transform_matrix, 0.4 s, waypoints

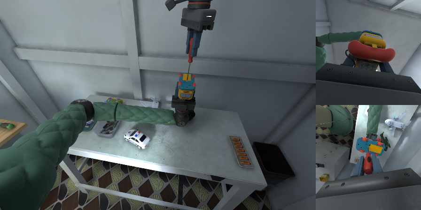R 628 -26 549, 0 0 -100, 87 48 0, 22. L 651 -27 397, 0 0 100, -1 100 0, 57. Base. Head 9 39. Camera 148 14 690, 76 13 -64, 16 -99 0
right matrix: -0.485 0.875 0.003 0.628 0.875 0.485 0.002 -0.026 0.000 0.004 -1.000 0.549; gripper: 0.022
left matrix: 1.000 -0.005 -0.003 0.651 0.005 1.000 -0.001 -0.027 0.003 0.001 1.000 0.397; gripper: 0.057
base: 0.000 0.000 0.000
head: 0.165 0.681

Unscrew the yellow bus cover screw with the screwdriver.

right matrix: -0.499 0.867 0.008 0.628 0.867 0.499 0.003 -0.026 -0.001 0.008 -1.000 0.547; gripper: 0.000
left matrix: 1.000 -0.005 -0.003 0.651 0.005 1.000 -0.001 -0.028 0.003 0.001 1.000 0.398; gripper: 0.047
